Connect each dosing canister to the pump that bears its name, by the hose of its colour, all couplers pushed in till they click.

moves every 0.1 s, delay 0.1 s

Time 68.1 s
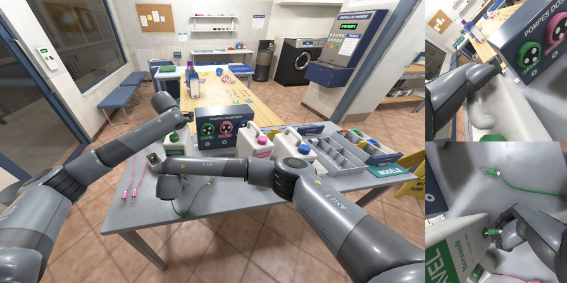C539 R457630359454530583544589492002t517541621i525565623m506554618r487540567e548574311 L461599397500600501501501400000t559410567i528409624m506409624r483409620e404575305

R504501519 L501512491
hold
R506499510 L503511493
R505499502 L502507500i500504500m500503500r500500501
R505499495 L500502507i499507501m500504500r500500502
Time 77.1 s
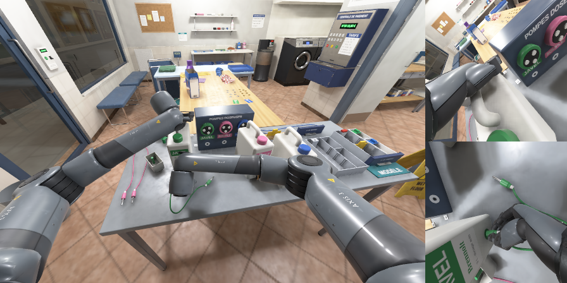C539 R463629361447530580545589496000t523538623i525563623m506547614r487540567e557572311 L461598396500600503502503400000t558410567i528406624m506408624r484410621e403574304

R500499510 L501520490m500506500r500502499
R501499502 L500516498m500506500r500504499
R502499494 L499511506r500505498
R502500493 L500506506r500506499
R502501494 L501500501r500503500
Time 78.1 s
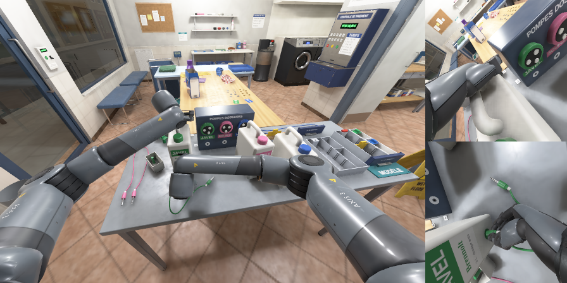C539 R464629359448530580545589496000t523539623i525564623m506547615r487540567e558572311 L461599398500600500502500400000t559410567i527416625m506413624r484412621e405574305

Rt493481499i501508499m500514507
Rt493482499i501508499m500516507
R501501499t495480498i501508498m500515506
Rt497488500i500506501m500515503
Rt499497502i500501502m500512501
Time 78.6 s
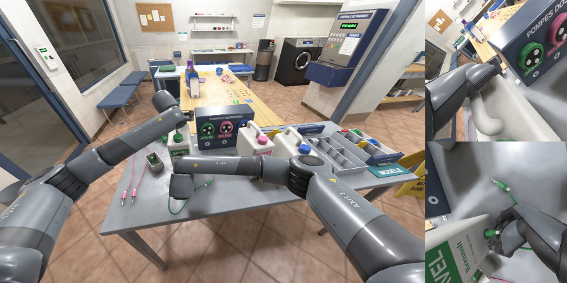C539 R464629359448530580545589496028t517523622i526572622m506563623r487540567e558572310 L461599398500600500502500400000t558410567i527416625m506413624r484412621e405574305

Rt500502502i500498502m500506500
Ri500497501m500501500
Rm500498500
Rt500501501
hold
hold
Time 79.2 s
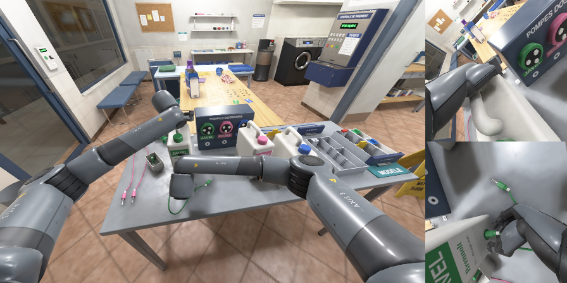C539 R464629359448530580545589496034t517521623i526572624m506572624r487540567e558572310 L461599398500600500502500400000t558410567i527416625m506413624r484412621e405574305

hold
hold
R500499498
hold
hold
R500499499
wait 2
R508493498 L499490501
R517487498 L499480504
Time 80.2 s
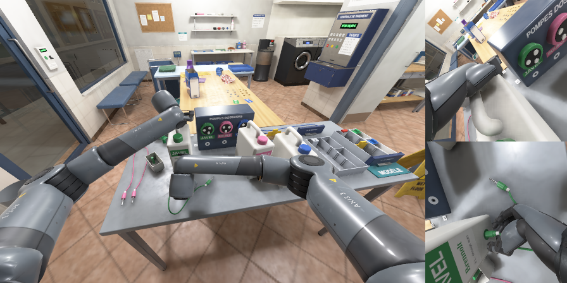C539 R464629359448530580545589496034t517522624i526572624m506572624r487540567e558572310 L461599398500600500502500400000t558410567i527416625m506413624r484412621e405574305

R522485498 L500467504
R521486497 L501459503
R512491498 L501454502
R503497500 L500454501e505477508
L499460501e504478506
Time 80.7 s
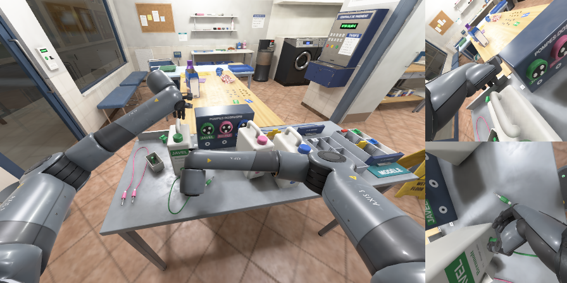C539 R473622358448530580545589496034t517522624i526572624m506572624r487540567e567568311 L461579400500600500501500400000t559410567i526424625m506413624r484412621e408564311

L498470501
L500483500
hold
hold
hold
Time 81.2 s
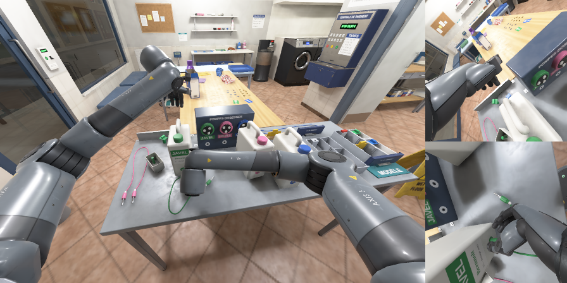C539 R473623358448530580545589496034t517522624i526572624m506572624r487540567e568568311 L461568401500600500502500400000t558410567i526424625m506413624r484412621e410559312

hold
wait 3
R500500501
hold
hold
hold
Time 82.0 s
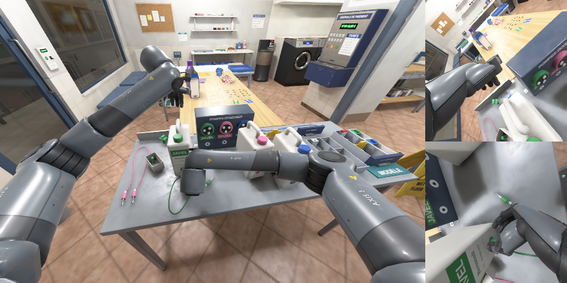C539 R473623358448530580545589496034t517522624i526572624m506572624r487540567e568568310 L461569401500600500502500400000t558410567i526424625m506413624r484412621e410559312

R501499499 L500498500
R500495499e500496500 L500495500e500495500
R500490500e500490500 L500490499e499490500
R500485500e500485500 L500485499e499485500
R500481500e500482500 L500481499e500482500
R500477500e500479500 L500477500e501479500
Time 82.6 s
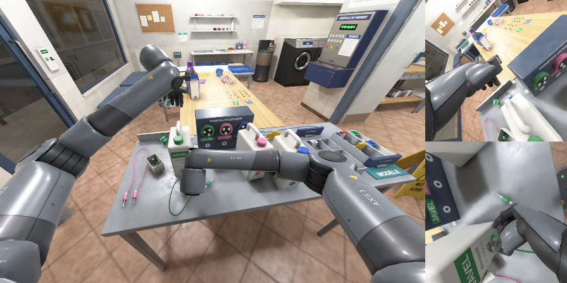C539 R473622358448530580545589496034t517522624i526572624m506572624r487540567e568568310 L461568401500600500502500400000t558410567i526424625m506413624r484412621e410559312

R500474500e501476500 L500473500e501476501
R501475500e500476500 L500475500e500476500
R501477500e500477500 L500477500e500478500
R500478499e500478500 L500479500e500479500
R500479500e500479500 L500479500e500479500
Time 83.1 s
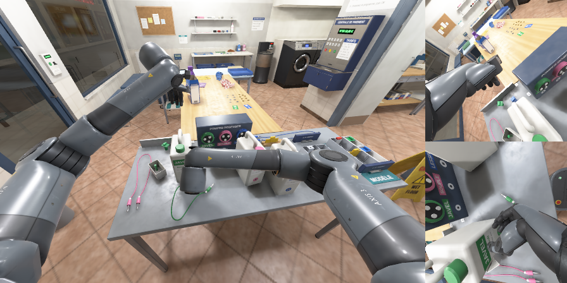C539 R473621358448530580545589496034t517522624i526572624m506572624r487540567e568567311 L461567401500600500502500400000t559410567i526424625m506413624r484412621e410558312

R500479500e500479500 L500479499e500479500
R500478500e500478500 L500478499e500478500
R500478499e500478500 L501478500e500478500
R500478500e500479500 L500478500e500478500
R500479500e500479500 L500479500e500479500
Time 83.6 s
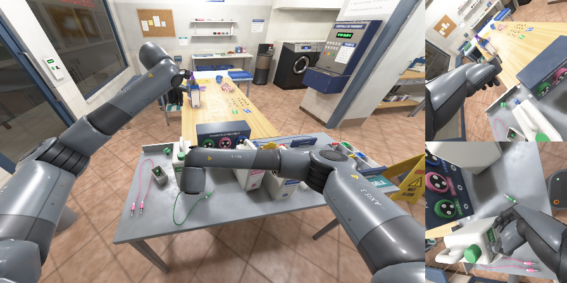C539 R473621358448530580545589496034t517522624i526572624m506572624r487540567e568566311 L461567401500600500502500400000t558410567i526424625m506413624r484412621e410557312

R500479500e500479500 L500479500e500479500
R500479500e500479500 L500479500e500479500
R500480500e500479500 L500479499e500479500
R500479500e500479500 L500479499e500479500
R500479499e500479500 L500479500e500479500
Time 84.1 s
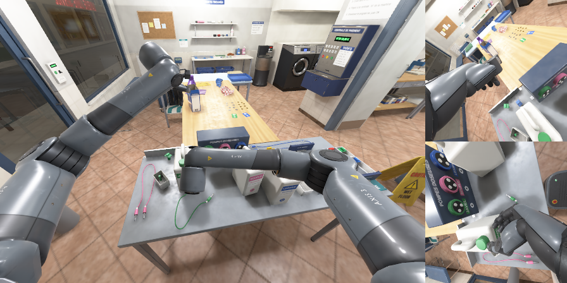C539 R473621358448530580545589496034t517522624i526572624m506572624r487540567e568567311 L461567401500600500502500400000t558410567i526424625m506413624r484412621e410558312

R500479499e500479500 L500479500e500479500
R500478500e500478500 L500479500e500479500
R500479500e500478500 L500479500e500479500
R500482500e500480500 L501482500e499480499
R500487500e499484499 L501487499e498483499
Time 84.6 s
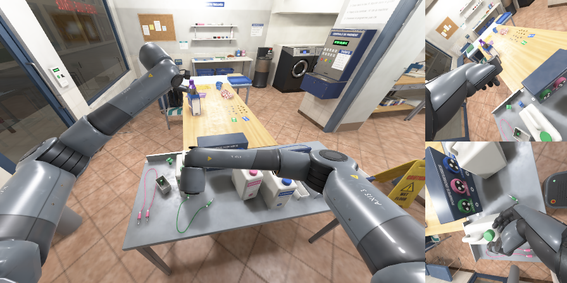C539 R473621358448530580545589496034t517522624i526572624m506572624r487540567e568567311 L461567401500600500502500400000t558410567i526424625m506413624r484412621e410559312

R500492500e500490500 L500492499e499490498
R500496500 L499496500
hold
hold
hold
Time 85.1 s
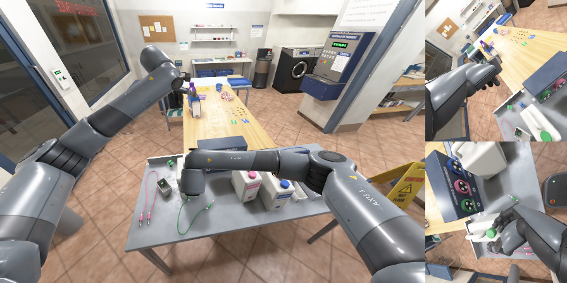C539 R473623358448530580545589496034t517522624i526572624m506572624r487540567e568568311 L461568401500600500502500400000t558410567i526424625m506413624r484412621e410559312

hold
B501500499
B505500491
B513500476
R502501502 L502501503 B521499458
